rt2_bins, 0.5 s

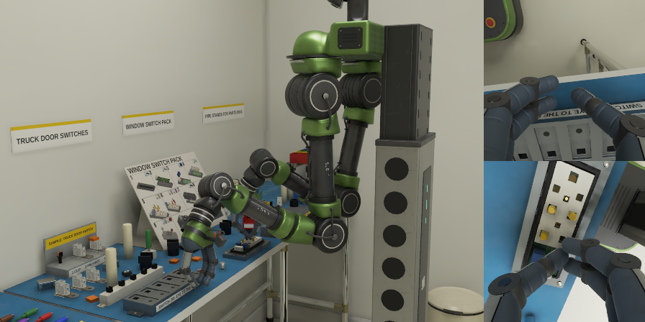R 336 116 56, -5 -9 -99, -90 -43 9, 0, tips 0 -5 145, 12 6 146, -12 5 146. L 276 494 47, 0 0 -100, 21 98 0, 13, tips 0 15 145, 12 -14 147, -12 -15 147. Base. Camera -423 1545 545, 47 -87 -16, -88 -48 -1

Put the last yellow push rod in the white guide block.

0 133 94 144 130 126 109 216 128 114 129 128 139 129 128 141 129 145 98 142 127 129 116 230 128 128 128 128 128 128 128 128 128 128 128 128
